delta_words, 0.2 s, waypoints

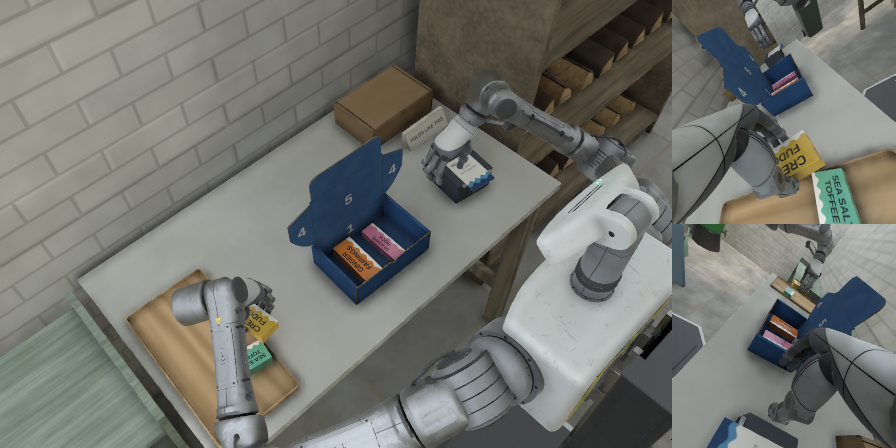R 232 1221 1048, 1 100 0, -84 1 -54, 60, tips 12 13 134, 24 89 135, 6 89 135, -12 90 131. L -236 1259 667, 0 100 0, -62 0 -79, 50, tips 13 -16 134, 25 -82 136, 6 -82 135, -11 -83 131. Base. Camera 2173, -4 81 59, 100 4 0

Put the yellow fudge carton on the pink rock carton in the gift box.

R right 0 tipaway 0t500500501i500499501m500500500r500500500 L right 45 up 6 away 38 cw 3 close 15t499488498i500506498m500505499r500502499 B500500500
